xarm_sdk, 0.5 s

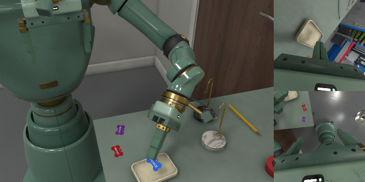R 409 40 268, 0 0 -100, 0 -100 0, 110. L 593 187 52, 43 -60 -67, 39 -55 74, 1. Camera 978 -8 570, -74 30 -61, 38 92 0
right.set_servo_cartesian([409.4, 39.5, 268.5, 180.0, 0.1, 0.0])
right.set_gripper_position(850)
left.set_servo_cartesian([593.1, 187.4, 51.8, 132.4, -0.3, 35.2])
left.set_gripper_position(5)

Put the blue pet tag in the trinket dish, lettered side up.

left.set_servo_cartesian([596.3, 182.7, 30.6, 132.4, -0.3, 35.2])
left.set_gripper_position(2)
